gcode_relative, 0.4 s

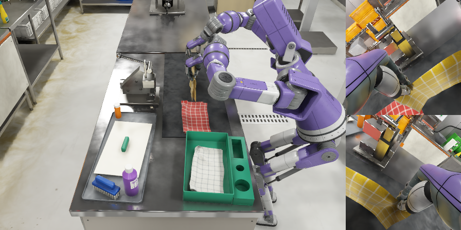R 574 -157 150, 0 0 -100, 98 18 0, 0, tips 13 37 125, 21 49 125, 4 52 126, -13 47 121. L 542 16 150, 0 0 -100, -98 -18 0, 0, tips 15 -37 125, 22 -50 125, 4 -48 126, -13 -47 122. Base. Camera 324 1303 958, 19 -75 -63, -97 -24 0

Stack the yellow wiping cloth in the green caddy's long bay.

T1 G91 G1 X-19.8 Y78.2 Z27.5 A-0.1 B-0.2 C-10.7 S0.0
T2 G91 G1 X12.1 Y80.5 Z27.3 A0.0 B-0.1 C-10.6 S0.0
